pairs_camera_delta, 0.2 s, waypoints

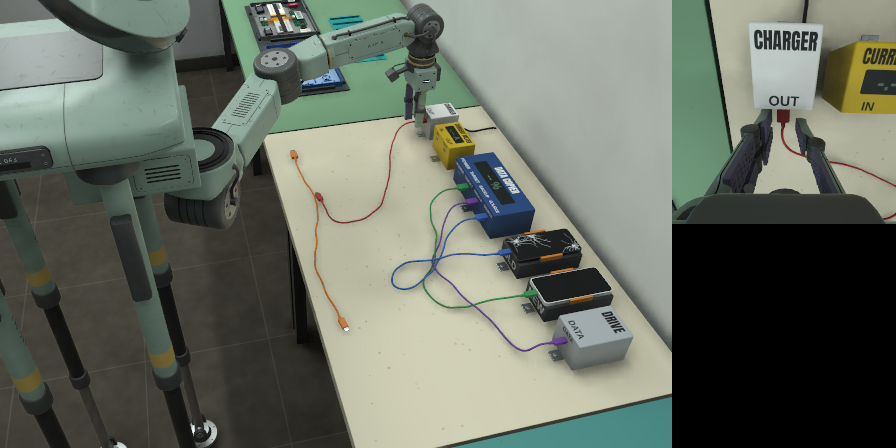R 200 -269 1696, 0 75 66, 26 64 -72, 30. Base. Camera 972, 0 -75 -66

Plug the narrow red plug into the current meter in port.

position x=-11 y=-10 z=-16 rotation rx=+1.5 ry=-1.3 rz=-3.1 | base forward=+0 left=+0 turn_left=+0.0
